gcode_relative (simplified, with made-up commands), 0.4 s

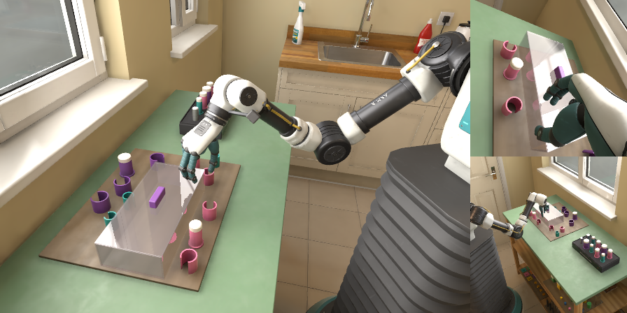R 587 -258 122, 0 0 -100, 89 47 0, 45, tips 15 17 124, 24 77 125, 6 77 125, -10 40 66, -21 39 60. Base. Camera 706 400 616, -25 -80 -55, -96 27 5

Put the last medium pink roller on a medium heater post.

G91 G1 X25.5 Y86.1 Z-12.9 A0.3 B-0.2 C15.8 S45.1
